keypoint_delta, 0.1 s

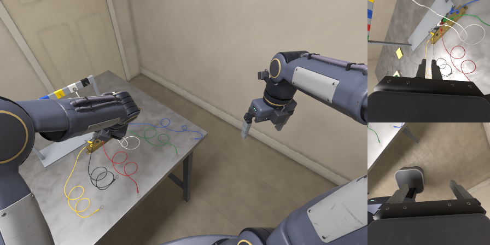R 242 471 394, 0 100 0, 97 0 26, 110. L -295 537 421, -60 78 18, 80 60 5, 14. Camera 1540, 0 74 67, 100 0 0

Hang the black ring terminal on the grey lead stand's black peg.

R500500500500500500500500500 L499511491515508497516519471
